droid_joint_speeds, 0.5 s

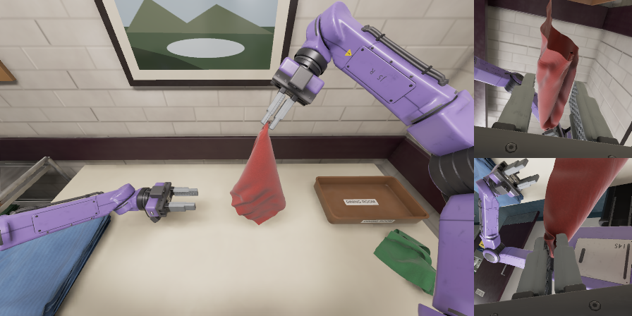R joints 118 31 91 69 17 -129 -64, 470 -74 485, -39 55 -74, -35 -83 -43, 10. L joints 112 71 42 113 33 -62 -107, 431 137 237, 2 -100 -3, 100 2 0, 40. Torso joints 746. Base. Head 0 43. Camera 133 0 687, 73 0 -68, 0 -100 0

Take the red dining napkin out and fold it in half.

[0.00, -0.09, -0.03, -0.11, 0.20, -0.24, -0.01, 0.95, 0.02, 0.04, -0.01, 0.05, -0.03, 0.03, 0.01, 0.57, 0.000, 0.000, 0.000, 0.000, 0.00, 0.00]
